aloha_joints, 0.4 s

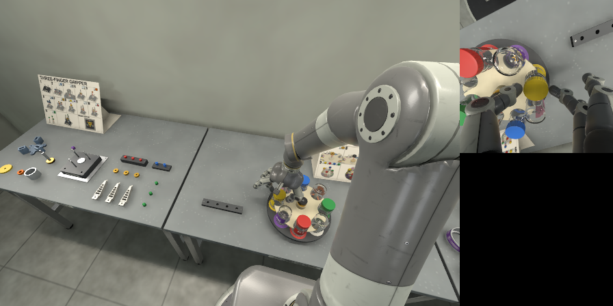R joints -7 20 5 127 -11 38 -64, 472 85 140, 1 2 -100, 40 92 2, 52, tips 0 -40 176, 30 96 176, 0 35 178, -30 97 175. Torso joints 747. Base. Camera 16 176 854, 64 17 -75, 25 -97 0
[-0.117, 0.344, 0.085, 2.215, -0.194, 0.659, -1.116, 0.34, 0.000, -0.040, 0.176, 0.030, 0.096, 0.176, 0.000, 0.035, 0.178, -0.030, 0.097, 0.175, 0.747, 0.000, 0.000, 0.000]

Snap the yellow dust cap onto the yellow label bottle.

[-0.116, 0.344, 0.085, 2.215, -0.194, 0.659, -1.116, 0.59, 0.000, -0.057, 0.176, 0.030, 0.120, 0.161, 0.000, 0.055, 0.178, -0.030, 0.122, 0.159, 0.747, 0.000, 0.000, 0.000]
